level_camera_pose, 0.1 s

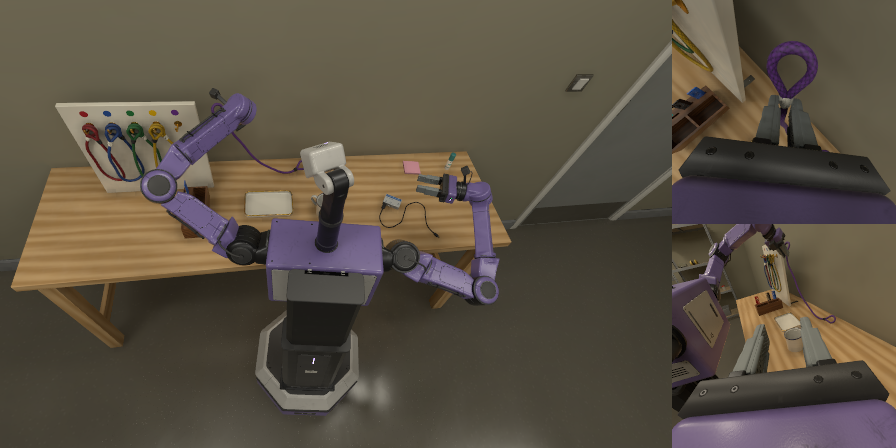R 412 977 884, -98 6 21, 21 0 98, 42. L -287 928 1062, -38 74 55, 70 -16 70, 16. Base. Camera 1283, 9 82 57, 99 -11 0
R603744471402506521521500598042 L428732515462574555570484570016 B500500500

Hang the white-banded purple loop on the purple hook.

L415732499457576549571496570000
